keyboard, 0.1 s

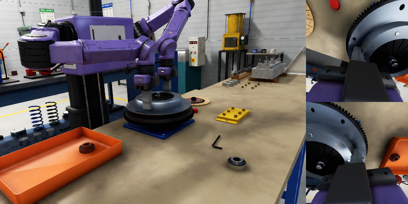R -33 247 803, -1 100 -2, -42 -2 -91, 0. L 54 248 993, 0 100 2, -42 2 -91, 0. Base. Camera 361, -1 28 96, 100 5 0

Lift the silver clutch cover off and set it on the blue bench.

R> a1 r14 L> r13
